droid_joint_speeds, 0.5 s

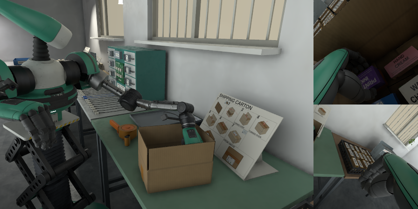R joints 40 100 -25 127 90 -30 14, 490 -271 325, 38 18 -91, 82 39 42, 0, tips 13 43 123, 22 50 125, 3 50 125, -13 51 122, -27 53 109. L joints 60 19 -28 52 55 -71 -38, 670 191 76, -3 2 -100, -71 70 3, 51, tips 15 -14 124, 21 -79 126, 4 -80 125, -12 -80 122, -27 -83 109. Torso joints 254. Base. Camera 957 -528 574, -50 81 -31, 85 53 1

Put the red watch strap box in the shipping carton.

[0.00, -0.01, 0.00, 0.00, 0.00, 0.00, 0.00, 1.00, 0.000, 0.000, 0.000, 0.000, 0.000, 0.000, 0.000, 0.000, 0.000, 0.000, 0.000, 0.000, 0.000, 0.000, 0.000, 0.25, 0.09, 0.06, 0.29, 0.02, -0.45, 0.27, 0.47, 0.000, 0.000, 0.000, 0.000, 0.000, 0.000, 0.000, 0.000, 0.000, 0.000, 0.000, 0.000, 0.000, 0.000, 0.000, 0.000, 0.000, 0.000, 0.000]
